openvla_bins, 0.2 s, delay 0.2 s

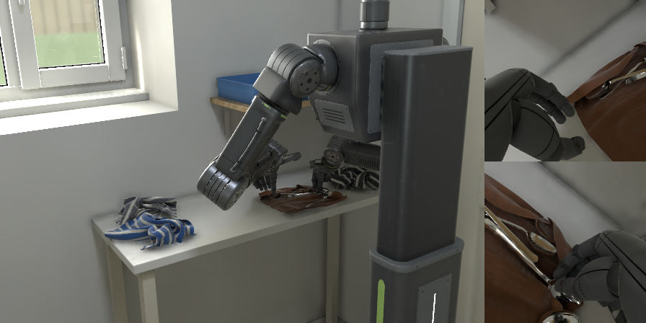R 259 97 1745, 2 94 33, -23 -32 92, 0, tips 13 44 103, 20 53 105, 5 57 105, -8 34 48, -18 34 43. L 89 84 1627, 18 86 47, 38 38 -84, 23, tips 12 -21 104, 18 -57 105, 4 -58 105, -11 -58 102, -24 -59 92. Base. Camera 1420, -3 -96 -29

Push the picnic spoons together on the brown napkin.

127 124 127 128 128 128 0 128 128 128 128 128 128 128 128 128 128 128 128 128 129 127 128 128 128 128 128 128 73 128 128 128 128 128 128 128 128 128 128 128 128 128 128 128 128 128 128
